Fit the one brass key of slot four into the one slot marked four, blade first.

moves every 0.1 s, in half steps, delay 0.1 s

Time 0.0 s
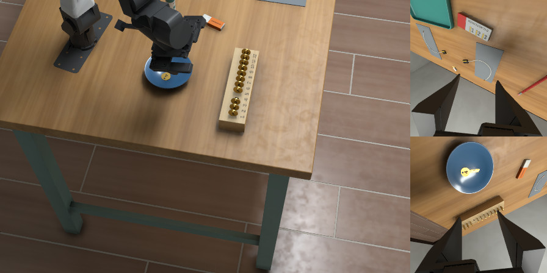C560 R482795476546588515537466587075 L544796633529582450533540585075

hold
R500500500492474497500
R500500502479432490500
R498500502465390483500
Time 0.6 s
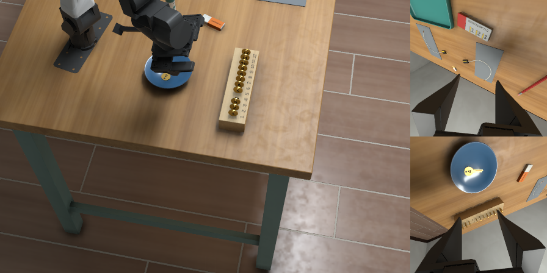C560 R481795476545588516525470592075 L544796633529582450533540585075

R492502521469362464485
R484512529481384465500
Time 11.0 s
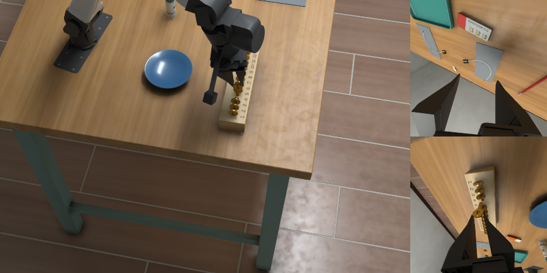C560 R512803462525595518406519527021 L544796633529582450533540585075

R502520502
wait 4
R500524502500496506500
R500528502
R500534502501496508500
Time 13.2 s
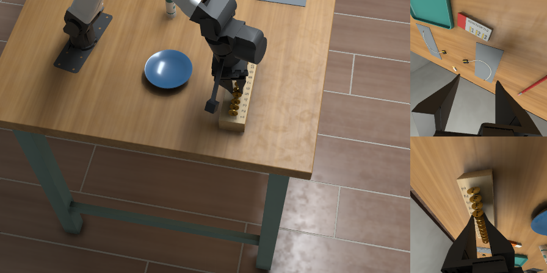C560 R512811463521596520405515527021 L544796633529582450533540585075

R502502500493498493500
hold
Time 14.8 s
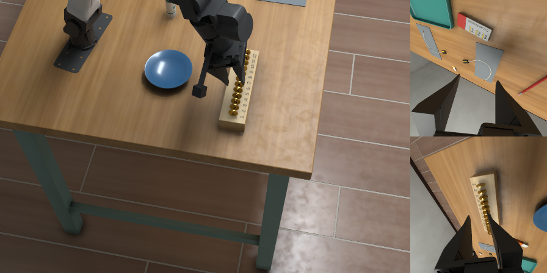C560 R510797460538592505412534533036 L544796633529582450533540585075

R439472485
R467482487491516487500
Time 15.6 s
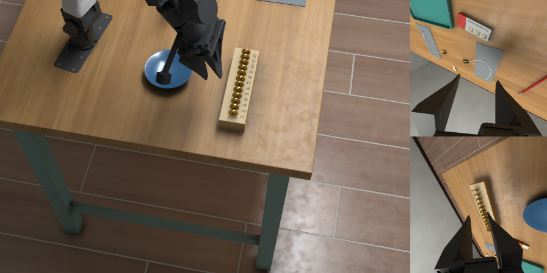C560 R499792458548588493421546540036 L544796633529582450533540585075

hold
hold
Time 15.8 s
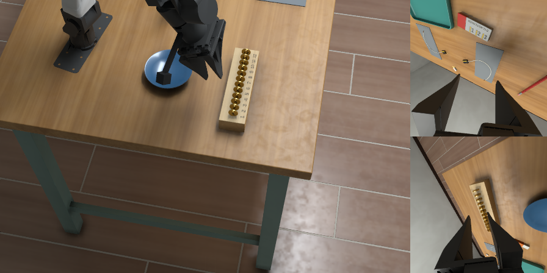C560 R499792458548588493421546540036 L544796633529582450533540585075

hold
hold
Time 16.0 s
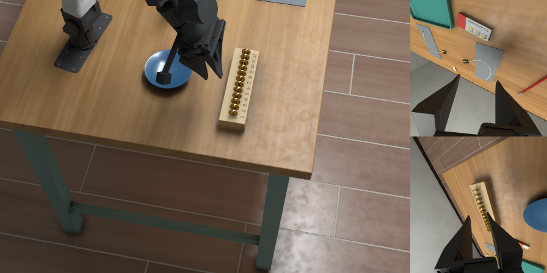C560 R499792458548588493421546540036 L544796633529582450533540585075

hold
hold
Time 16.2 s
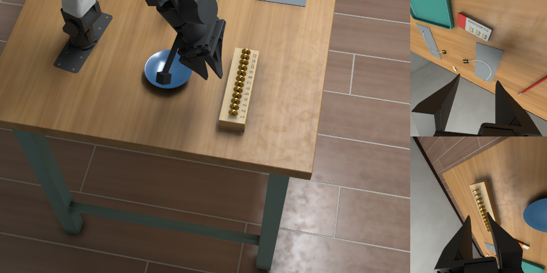C560 R499792458548588493421546540036 L544796633529582450533540585075

done
